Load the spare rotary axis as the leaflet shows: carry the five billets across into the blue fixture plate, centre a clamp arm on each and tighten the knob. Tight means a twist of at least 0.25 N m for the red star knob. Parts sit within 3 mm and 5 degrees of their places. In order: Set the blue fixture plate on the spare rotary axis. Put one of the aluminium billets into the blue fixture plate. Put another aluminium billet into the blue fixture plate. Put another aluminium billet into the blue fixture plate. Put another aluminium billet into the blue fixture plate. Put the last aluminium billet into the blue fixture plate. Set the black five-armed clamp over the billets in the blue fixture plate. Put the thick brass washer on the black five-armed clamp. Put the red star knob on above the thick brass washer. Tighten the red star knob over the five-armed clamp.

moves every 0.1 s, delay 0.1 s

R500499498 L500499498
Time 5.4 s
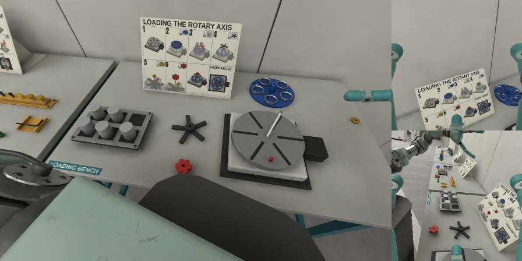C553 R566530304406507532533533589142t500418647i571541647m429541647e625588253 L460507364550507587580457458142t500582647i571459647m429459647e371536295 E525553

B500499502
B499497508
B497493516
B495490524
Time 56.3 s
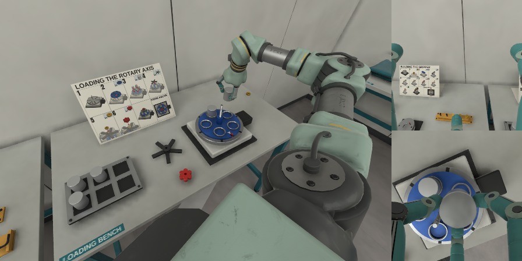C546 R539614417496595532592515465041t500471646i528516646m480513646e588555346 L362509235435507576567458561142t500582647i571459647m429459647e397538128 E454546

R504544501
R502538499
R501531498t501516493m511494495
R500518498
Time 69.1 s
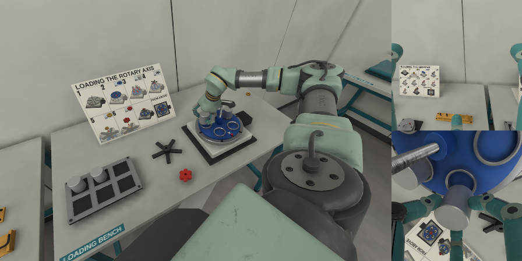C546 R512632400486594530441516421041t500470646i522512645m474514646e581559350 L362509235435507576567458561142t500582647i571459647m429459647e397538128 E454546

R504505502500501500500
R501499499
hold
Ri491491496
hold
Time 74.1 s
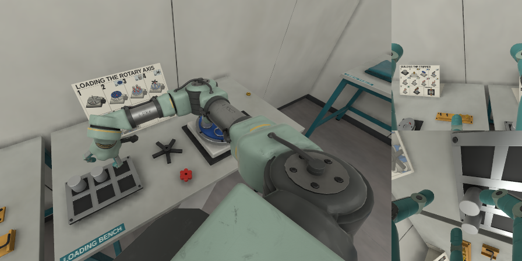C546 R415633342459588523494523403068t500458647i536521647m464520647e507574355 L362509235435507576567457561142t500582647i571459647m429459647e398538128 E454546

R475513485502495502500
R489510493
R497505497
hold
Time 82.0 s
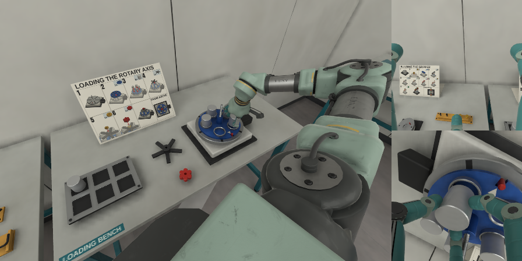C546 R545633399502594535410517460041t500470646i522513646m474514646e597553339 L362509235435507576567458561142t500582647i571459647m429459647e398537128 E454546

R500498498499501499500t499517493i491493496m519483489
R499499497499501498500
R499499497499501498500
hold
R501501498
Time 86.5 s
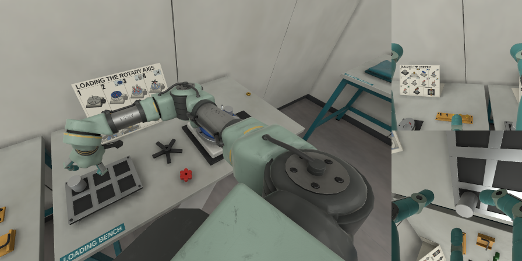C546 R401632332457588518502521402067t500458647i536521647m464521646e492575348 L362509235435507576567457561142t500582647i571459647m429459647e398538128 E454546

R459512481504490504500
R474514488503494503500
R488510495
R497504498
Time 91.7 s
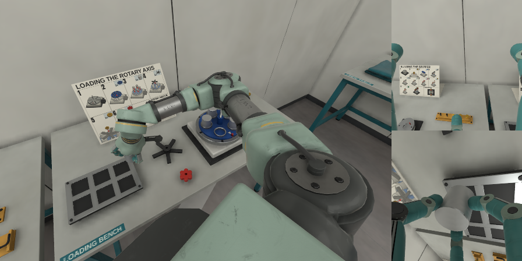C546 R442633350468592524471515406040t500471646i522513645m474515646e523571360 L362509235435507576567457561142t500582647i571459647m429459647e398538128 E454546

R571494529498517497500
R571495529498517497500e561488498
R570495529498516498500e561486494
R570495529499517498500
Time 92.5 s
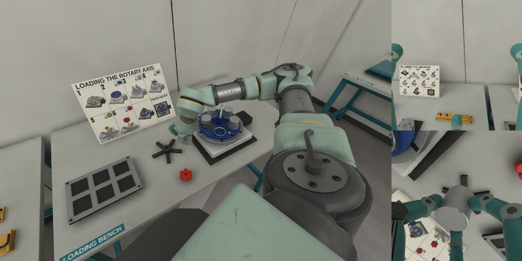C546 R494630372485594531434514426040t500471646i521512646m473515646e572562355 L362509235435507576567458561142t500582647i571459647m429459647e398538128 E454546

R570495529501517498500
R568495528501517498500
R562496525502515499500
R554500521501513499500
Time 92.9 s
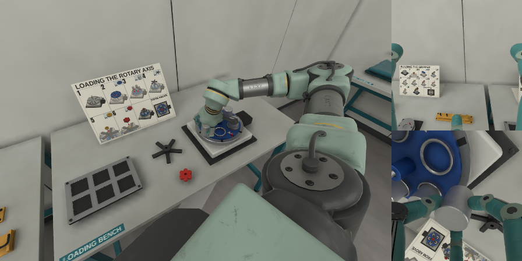C546 R515629382493594533422516439040t500471646i521512646m473515646e584558348 L362509235435507576567458561142t500582647i571459647m429459647e398538128 E454546

R538507515501509499500t499517493i489491495m518484490
R524512509501506499500
R511510504
hold
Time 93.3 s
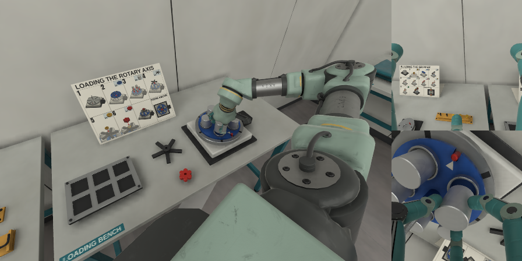C546 R528633388498594535416517448040t500470646i522512646m474514646e592555343 L362509235435507576567458561142t500582647i571459647m429459647e397538128 E454546

R501500499
hold
hold
hold
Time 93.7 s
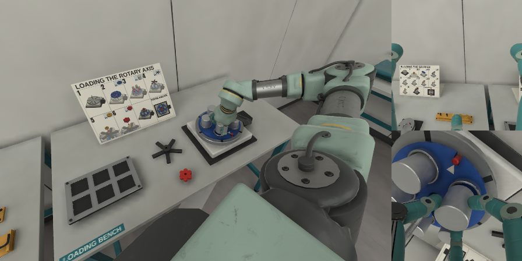C546 R529633388498594535416517449040t500470646i522512646m474514646e592556343 L362509235435507576567458561142t500582647i571459647m429459647e398538128 E454546

hold
R499498498
Rt499518493i490492495m518483490
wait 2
R499498498499500500500
R498498498
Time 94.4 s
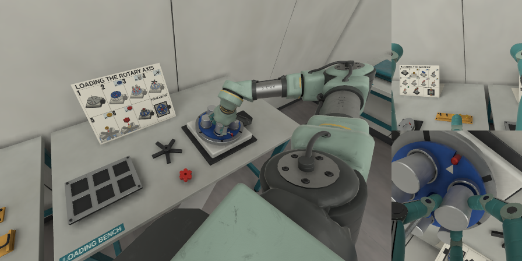C546 R528634387498594535416517449040t500470646i522512646m474514646e592556343 L362509235435507576567458561142t500582647i571459647m429459647e398538128 E454546

R498498498499501499500
R499499499
R500502499t499518493i491492496
R500505499
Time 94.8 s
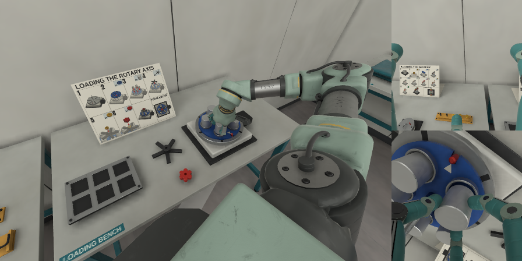C546 R528634387499594534416517449040t500470646i522512646m474514646e591556344 L362509235435507576567458561142t500582647i571459647m429459647e398538128 E454546

R501507499
R501507499
R500506499
hold
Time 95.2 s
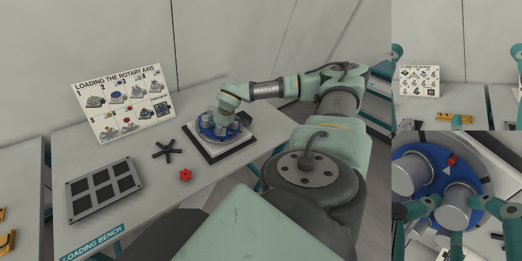C546 R528636387499594534416517449040t500470646i523511646m474514645e591557344 L362509235435507576567458561142t500582647i571459647m429459647e397538128 E454546

hold
hold
hold
R500499499t500509497i495497498m509491496
R500499499500499500500t500499500i499500500m501500500
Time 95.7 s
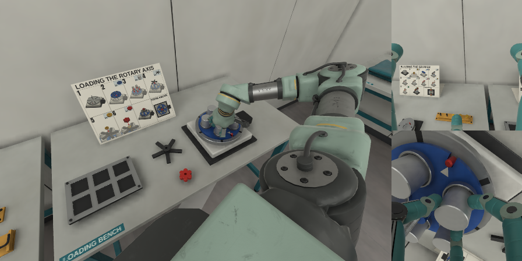C546 R528637387499594534416518449040t500470646i523511646m474514645e590557345 L362509235435507576567458561142t500582647i571459647m429459647e398538128 E454546

Rt500499500i501501500m499501500
Rt500498500i502501500m498501500
Rt500497500i504502500m497502500
R500496499t500495500i508505500m495503500
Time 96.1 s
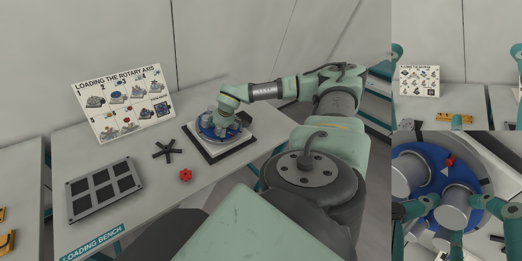C546 R527637387499594534416518448046t500466647i524512646m472515646e590557345 L362509235435507576567458561142t500582647i571459647m429459647e398538128 E454546

R499484499i507505500
R494470498499501501500t500499500m498502501
R476465495496504502500
R456469492493506502500i501502501e469503522
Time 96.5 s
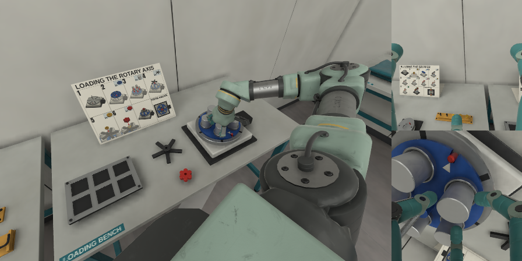C546 R527633387499594533416517449057t500462647i531517646m468518646e591556344 L362509235435507576567458561142t500582647i571459647m429459647e398538128 E454546

R438488490490507502500
R429505490489508501500
R427520489488509501500
R427526489489509501500
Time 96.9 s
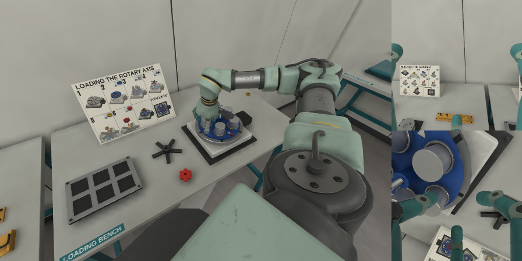C546 R508627384499597523412510454058t500463647i532519647m468519647e576559353 L362509235435507576567458561142t500582647i571459647m429459647e397538128 E454546

R429528489489509502500
R430527489489508502500
R436525489490508501500
R444524490491507501500
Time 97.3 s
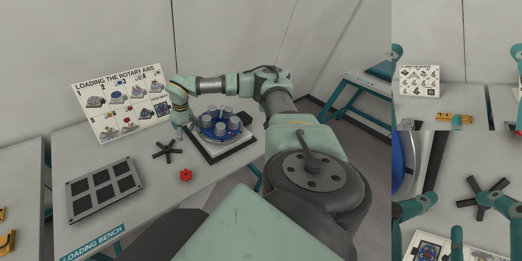C546 R483637380500600509407503463058t500463647i532519647m468519647e552568360 L362509235435507576567457561142t500582647i571459647m429459647e398538128 E454546

R459522493494505501500
R475520496496503501500
R489513497
hold
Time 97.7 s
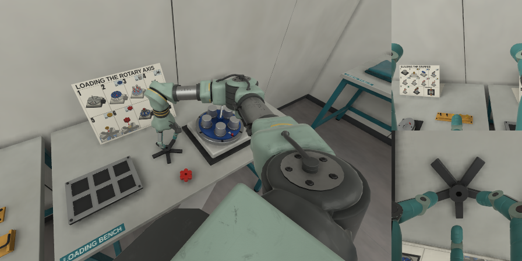C546 R467646377500600500405500470058t500463647i532519647m468519647e535574360 L362510235435507576567457561142t500582647i571459647m429459647e398538128 E454546

hold
R501499500
hold
R501501500t500505500i496497500m504498500
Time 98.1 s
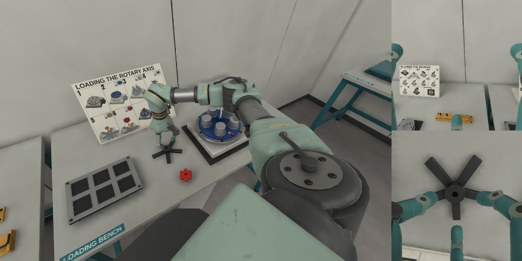C546 R465647377499600500405499470058t500463647i532519647m468519647e533576360 L362509235435507576567457561142t500582647i571459647m429459647e398538128 E454546

R502510501t500506500i495497500m505497500
R502520502501501499500t500506500i495497500
R502526502t500506500i495497500m505497500
R501526501t500506500i495497500m505497500
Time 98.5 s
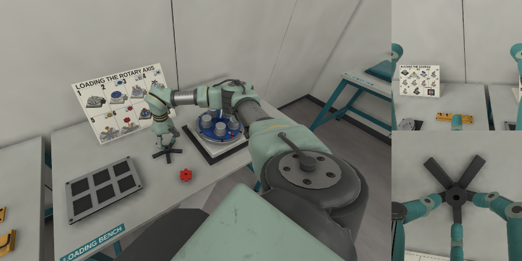C546 R466653377500600500404500471045t500470647i527515647m473516647e532579359 L362509235435507576567457561142t500582647i571459647m429459647e398538128 E454546

R502524500500500500500t500506500i495497500m505497500
R501521500t500506500i495497500m505497500
R501514500t500506500i495497500m505497500
Rt500501500i499499500m505497500
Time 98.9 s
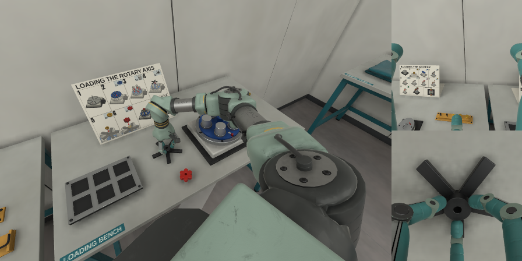C546 R466661378500600500404500471035t500476648i523513648m478513647e531583357 L362509235435507576567457561142t500582647i571459647m429459647e398538128 E454546

Rt500507497i491495496m507496497
Rt500514494i483490492m514492493
Rt500519491i477487488m520489488
Ri478487488
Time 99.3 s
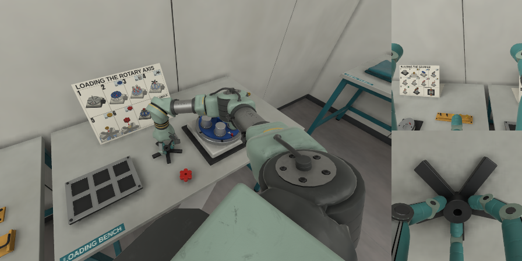C546 R466662378500600500404500471032t500476647i522513647m480511646e530583357 L362509235435507576567457561142t500582647i571459647m429459647e398538128 E454546

hold
Ri479487489
hold
R501498499
R501489499t500512495i485490493m513493494
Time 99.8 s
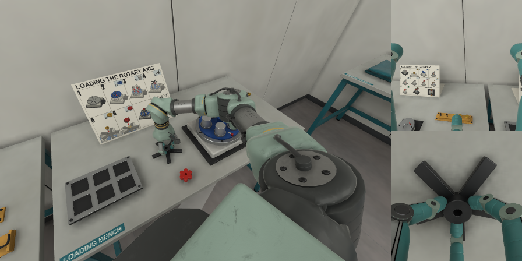C546 R466662378500600500404500471031t500477647i521513647m480511646e530583357 L362509235435507576567457561142t500582647i571459647m429459647e398538128 E454546

R501478499e502486505
R501470500t500513494i484489492m514492493
R501470499t500515494i482488491m516490492
R501478499t500517492i480487489m518489490
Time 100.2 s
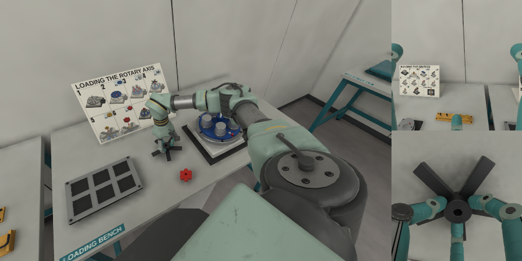C546 R466655377500600500404500471032t500477647i522512647m480512646e532579358 L362509235435507576567457561142t500582647i571459647m429459647e398538128 E454546

R501487500i479487488m519488489
hold
Rm519488490
hold
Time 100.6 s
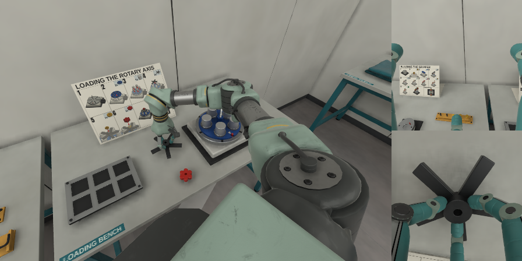C546 R466652378500600500404500471031t500477646i522512647m480512646e532577359 L362509235435507576567457561142t500582647i571459647m429459647e398538128 E454546

R501495499
R503484500
R508470502500501500500
R522456508500504500500
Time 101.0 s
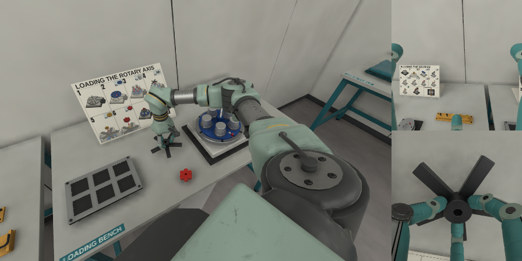C546 R467648378500600500404500471031t500477646i522512647m480512646e534574360 L362509235435507576567457561142t500582647i571459647m429459647e398538128 E454546

R536449515500506500500
R550450520500508501500
R558454523499509501500
R563458526499510500500
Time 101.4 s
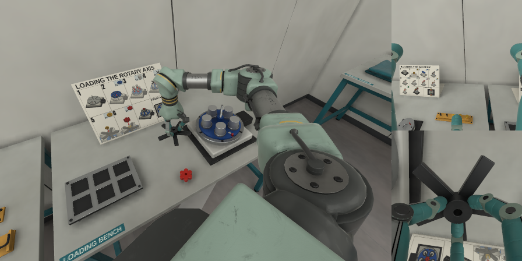C546 R481631384500600500402500479031t500477646i522512647m480512646e548565361 L362509235435507576567457561142t500582647i571459647m429459647e398538128 E454546

R564459527499511500500
R564461527499511500500
R564461526500511500500
R563461525500510500500
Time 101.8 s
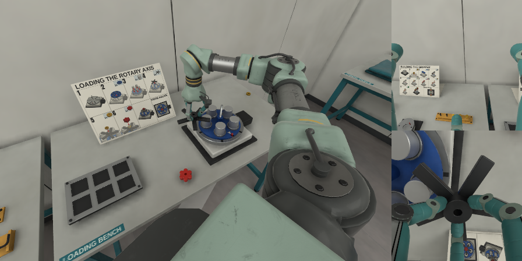C546 R501620393499600499400499491031t500477646i522512647m480512646e561559359 L362509235435507576567458561142t500582647i571459647m429459647e398538128 E454546

R562462525500510500500i478488489m518487490
R558468523499510500500
R552477521499509500500
R537493514500506499500
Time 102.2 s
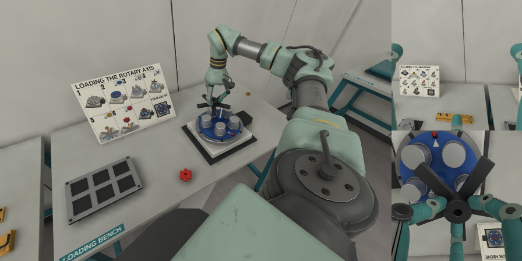C546 R522608402499600499400499503031t500477646i522513647m480512646e573554355 L362509235435507576567458561142t500582647i571459647m429459647e398538128 E454546

R522506508
R510510503500502499500
R504505500500501500500
hold
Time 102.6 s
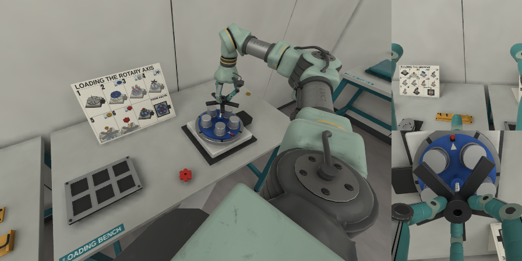C546 R530610406499600498400499508031t500477647i522513647m480512646e576554353 L362509235435507576567458561142t500582647i571459647m429459647e398538128 E454546

hold
Ri479486489
hold
hold
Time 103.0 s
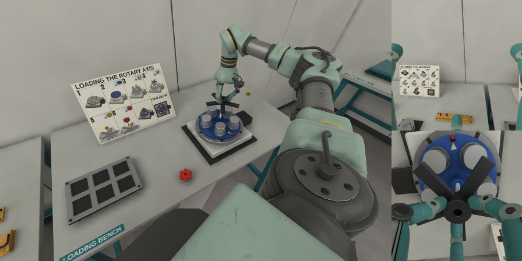C546 R530610406499600499400499507031t500477647i522512647m480512646e576554353 L362509235435507576567458561142t500582647i571459647m429459647e398538128 E454546

R499498498501499499500
R498500498501498499500
hold
R499499498
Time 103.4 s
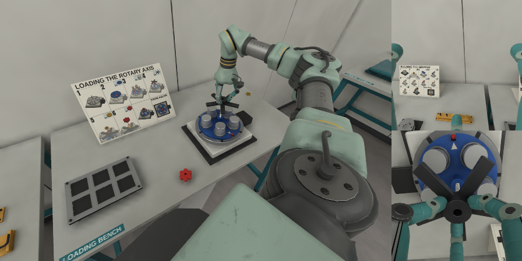C546 R529611406500600499400500506031t500477647i522512647m480512646e576554353 L362509235435507576567458561142t500582647i571459647m429459647e398538128 E454546

R500500498
R500503498
R500506499
R500506499
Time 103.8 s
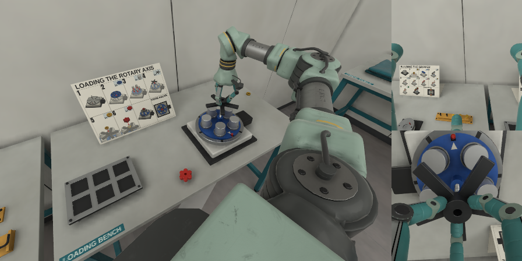C546 R529613406500600499400500506031t500477647i522512647m480512646e576554353 L362509235435507576567458561142t500582647i571459647m429459647e398538128 E454546

hold
R500500498
hold
hold
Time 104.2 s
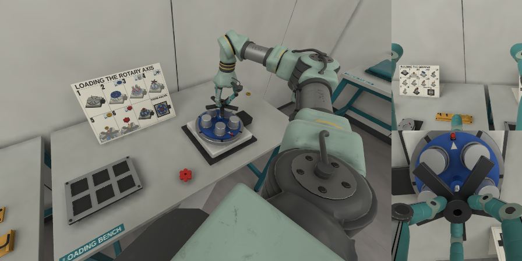C546 R529615406500600499400500506031t500477647i522512647m480512646e576555353 L362509235435507576567458561142t500582647i571459647m429459647e398538128 E454546

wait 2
R500502499
R501508499
R500512499
R500513499500501500500
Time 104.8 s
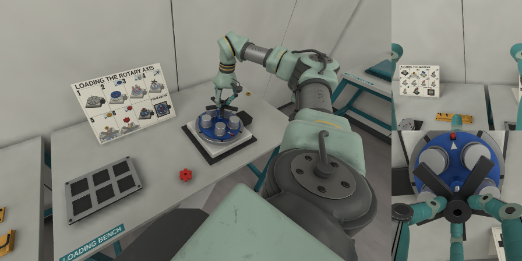C546 R529616406500600499400500506031t500477647i522512647m480512646e576555353 L362509235435507576567458561142t500582647i571459647m429459647e398538128 E454546

R500513498
R501513498
R501513498
R501512499
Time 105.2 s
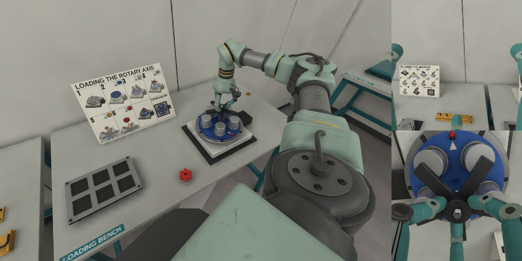C546 R529622406500600499400500507031t500477647i522512647m480511646e576557353 L362509235435507576567458561142t500582647i571459647m429459647e398538128 E454546

R500511499
R500509498
R500505498
hold
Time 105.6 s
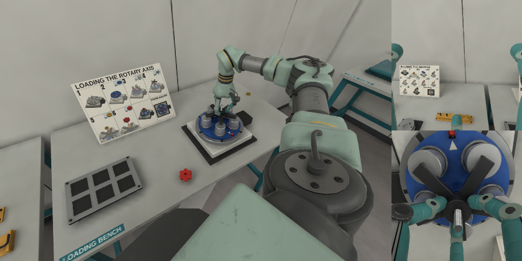C546 R529627406500600499400500507031t500477647i522512647m480511646e575559353 L362509235435507576567458561142t500582647i571459647m429459647e398538128 E454546

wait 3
R500498499t501513494i484490492m514491493
Rt500505498i494496498m505497498
Rt500499500i501500500m499500500
R500498499500499500500t500498500i502501500m498501500
Rt500497500i502502500m497501500
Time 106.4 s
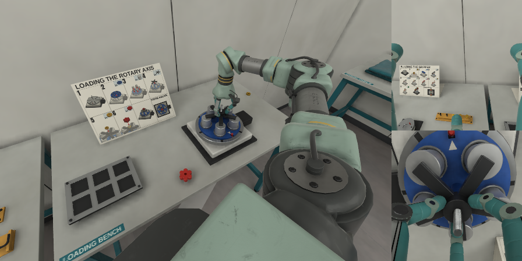C546 R529628406500600499400500507035t500475647i524512647m479512647e575559353 L362509235435507576567458561142t500582647i571459647m429459647e398538128 E454546

R501496498t500497500i503502500m497502500
R501485498t500495500i504503500m495503500
R503472496502500500500i503502500
R507457487507499500500
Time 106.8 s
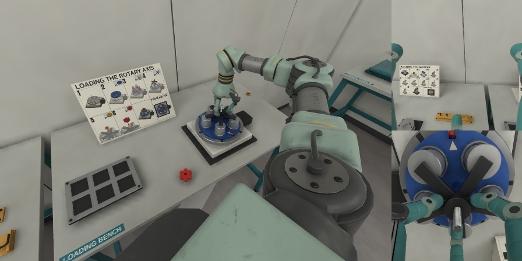C546 R529625406500600499400500506044t500470647i527515647m475514646e575559353 L362509235435507576567458561142t500582647i571459647m429459647e398538128 E454546

R513450477513497499500i500500499
R520458466520494497500
R524473458524493496500
R525486454526492495500
